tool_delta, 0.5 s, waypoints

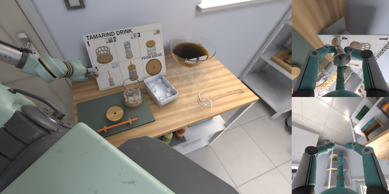R 528 433 75, 27 91 32, -36 -21 91, 34, tips 0 -25 146, 21 12 147, -22 13 147. L -274 466 517, 18 69 70, -52 -54 66, 25, tips 0 20 147, 19 -11 146, -17 -10 146. Base. Head 35 52. Camera 633, 0 79 61, 100 0 0

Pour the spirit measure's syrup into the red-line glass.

R500500500500500500501t500499500i500500500m500500500 L568548534511535464485t500492497i489507495m511506495 B500500500 E500500
